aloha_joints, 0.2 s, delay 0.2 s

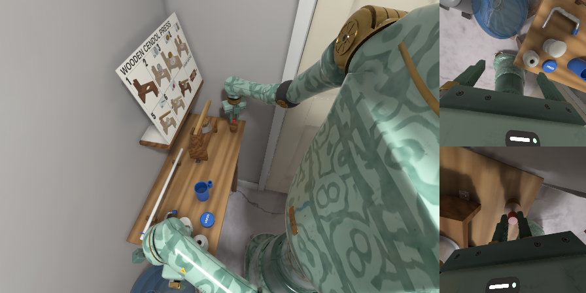R joints 11 32 29 48 49 -90 53, 286 -613 880, 0 0 -100, -94 -35 0, 20. L joints 21 -5 -28 82 51 -128 75, 407 61 978, 0 0 -100, 0 -100 0, 110. Torso joints 555. Base. Camera 273 158 1620, 8 -62 -78, -100 -7 -5
[0.363, -0.088, -0.494, 1.436, 0.889, -2.233, 1.311, 1.00, 0.188, 0.556, 0.513, 0.844, 0.853, -1.567, 0.917, 0.19, 0.555, 0.000, 0.000, 0.000]

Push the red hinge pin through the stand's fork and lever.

[0.361, -0.088, -0.494, 1.439, 0.889, -2.234, 1.311, 1.00, 0.028, 0.489, 0.586, 1.238, 0.911, -1.737, 1.015, 0.00, 0.555, 0.000, 0.000, 0.000]
